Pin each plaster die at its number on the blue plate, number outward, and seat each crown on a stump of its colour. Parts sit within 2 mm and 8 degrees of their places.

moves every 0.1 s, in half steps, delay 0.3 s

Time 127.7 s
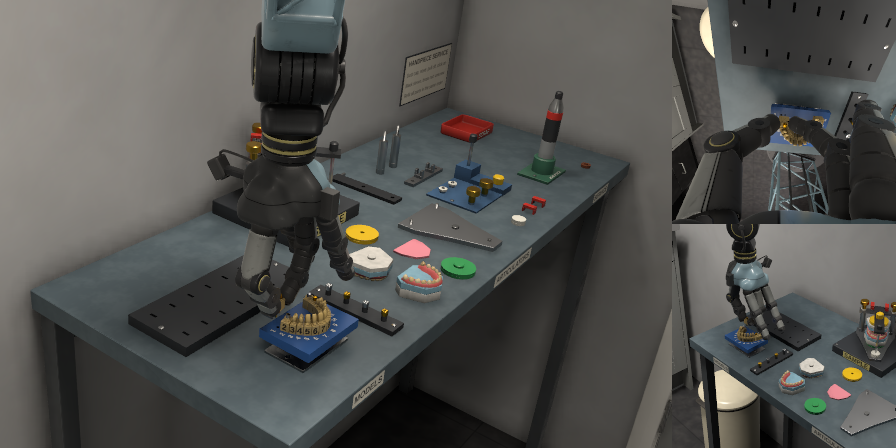C527 R494627455500600500552500586009t500483675i530603674m500516677r470603673e511458400

hold
hold
R503502500
R503504497
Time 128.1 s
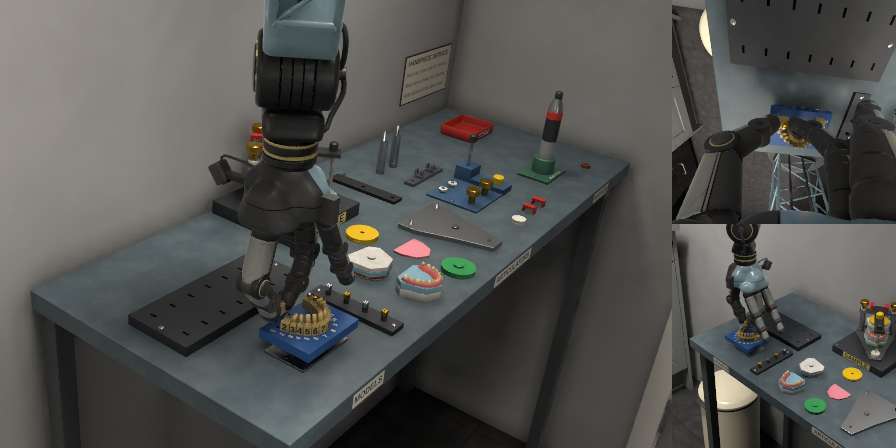C527 R494628455500600500552500586009t500483675i530603674m500516677r470603673e511458400

R503504497
R503506497
R503508500
R501510501e500512494
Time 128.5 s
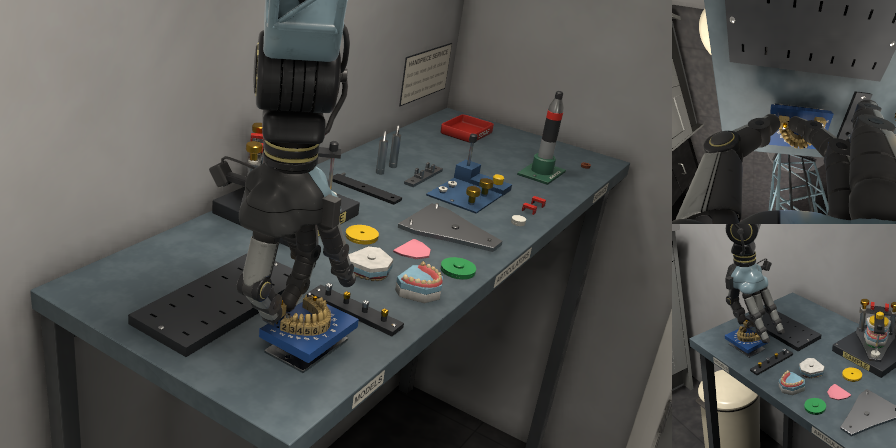C527 R494628455500600500552500586009t500483675i530603674m500516677r470603673e511459400

R500510500
R500510500
hold
hold
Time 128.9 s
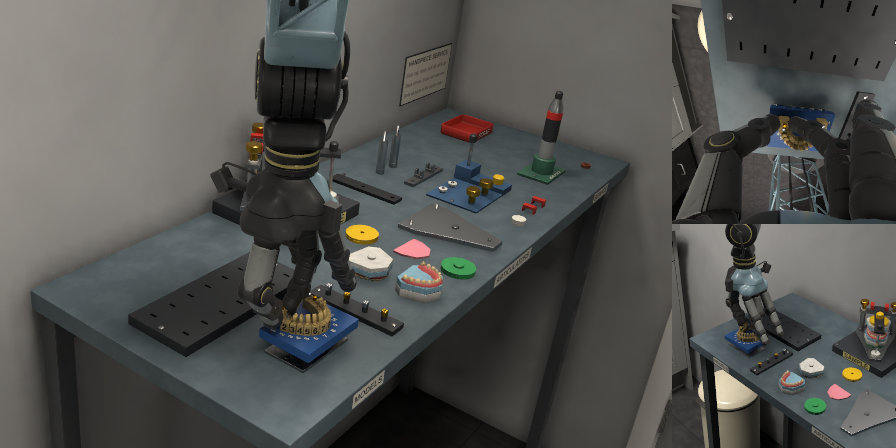C527 R495630455500600500552500586009t500483675i530603674m500516677r470603673e511461400

hold
Rt500510496m500485494
R500500500t500504499i500502499m500493498r500502499
Rt500499500i500501500m500500501r500501500
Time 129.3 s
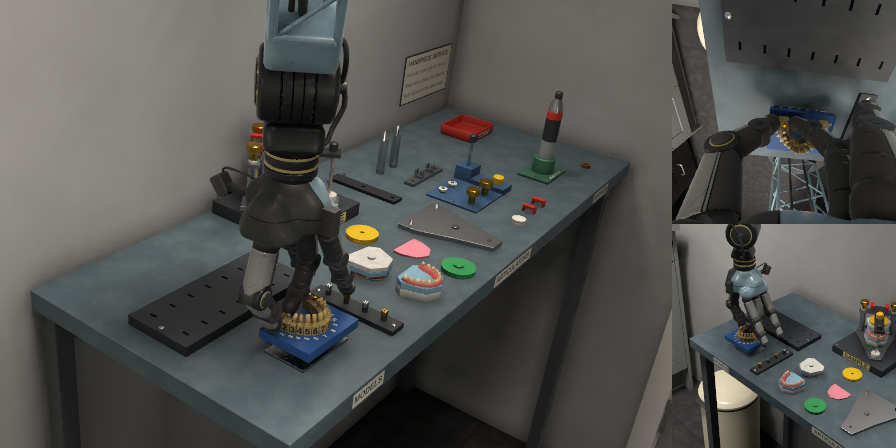C527 R495631455500600500552500586009t500483675i530603674m500516677r470603673e511461400

Rm500501500
Rt500499500
Rt500499500i500499500m500500499r500499501
Rt500497500i500504498m500502500r500503498
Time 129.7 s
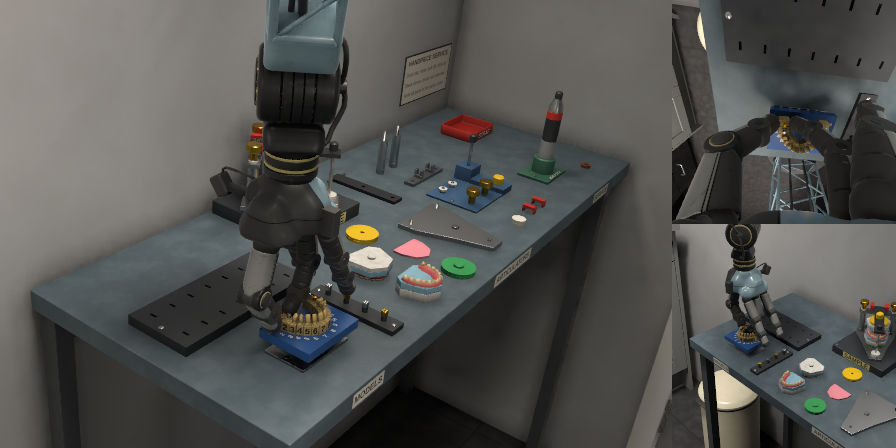C527 R495631455500600500552500586012t500481676i530603674m500517678r470603673e511461400

Rt500496500i500503499m500502500
Ri500504498r500504498
Ri500509494r500510494
Ri500512491m500501500r500512491
